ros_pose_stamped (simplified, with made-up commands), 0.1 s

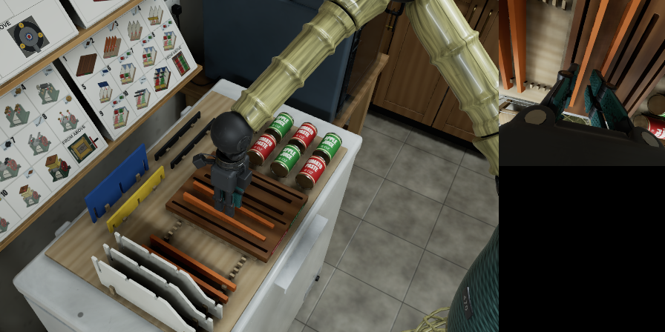R 712 -202 957, 2 3 -100, -39 -92 -3, 22. Camera 600 485 1884, 6 -66 -75, -99 -14 4
pose: {position: {x: 0.7117, y: -0.2019, z: 0.9569}, orientation: {x: -0.980, y: 0.198, z: -0.006, w: 0.015}}
gripper: {position: 0.0223}

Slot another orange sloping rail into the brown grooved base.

pose: {position: {x: 0.7183, y: -0.1527, z: 0.9566}, orientation: {x: -0.980, y: 0.198, z: -0.003, w: 0.011}}
